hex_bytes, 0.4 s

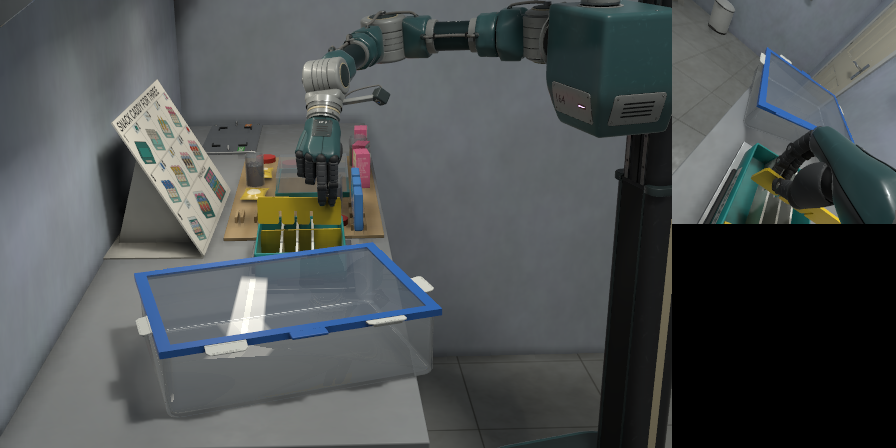R -24 503 1578, -5 100 -3, -7 -3 -100, 0, tips 15 41 125, 24 55 125, 7 54 126, -10 43 56, -22 42 51. Base. Camera 644, -1 33 94, 100 2 0

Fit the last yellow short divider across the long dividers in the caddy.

81C8738897E9808723FFF800800800800800800800800800800800800800800800800800800
